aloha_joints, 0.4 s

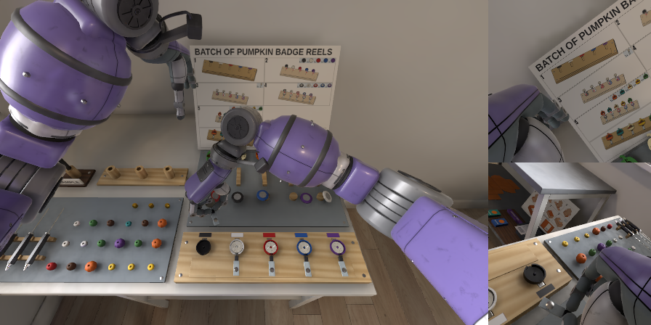R joints 83 15 -66 91 86 -83 -48, 393 76 39, -11 -7 -99, -44 90 -2, 0, tips 17 36 106, 19 55 108, 7 44 64, -10 42 57. L joints 90 28 -37 109 39 -109 44, 563 125 235, -1 0 -100, -100 0 1, 96, tips 15 12 123, 21 -106 124, 4 -106 125, -13 -107 122. Torso joints 387. Base. Head 0 50. Camera 177 0 476, 64 0 -77, 0 -100 0
[1.579, 0.486, -0.649, 1.905, 0.675, -1.906, 0.775, 1.00, 0.015, 0.012, 0.123, 0.021, -0.106, 0.124, 0.004, -0.106, 0.125, -0.013, -0.107, 0.122, 1.455, 0.256, -1.148, 1.583, 1.509, -1.452, -0.833, 0.00, 0.017, 0.036, 0.106, 0.019, 0.055, 0.108, 0.007, 0.044, 0.064, -0.010, 0.042, 0.057, 0.387, 0.000, 0.000, 0.000, 0.000, 0.873]

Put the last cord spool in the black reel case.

[1.579, 0.486, -0.650, 1.905, 0.675, -1.907, 0.775, 1.00, 0.015, 0.012, 0.123, 0.021, -0.106, 0.124, 0.004, -0.106, 0.125, -0.013, -0.107, 0.122, 1.356, 0.307, -1.186, 1.872, 1.345, -1.379, -0.339, 0.00, 0.018, 0.039, 0.105, 0.019, 0.052, 0.106, 0.007, 0.044, 0.065, -0.010, 0.042, 0.058, 0.387, 0.000, 0.000, 0.000, 0.001, 0.873]
